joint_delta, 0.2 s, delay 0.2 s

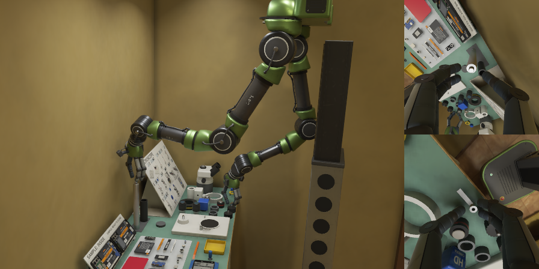R joints -18 -21 84 -42 -41 -109, 325 -191 800, -1 0 -100, -90 43 1, 22, tips 0 -20 145, 12 19 147, -12 19 146. L joints 1 22 77 20 -67 146, 651 202 1028, -4 2 -100, 87 -50 -5, 38, tips 0 28 146, 12 -27 147, -12 -27 147. Torso joints 832. Base. Camera -105 1579 1591, 31 -92 -23, -95 -32 3

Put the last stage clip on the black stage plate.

R501503490494506508492t500504500i500495500m500495500 L500500500500500500500t500500500i500500500m500500500 B500500500
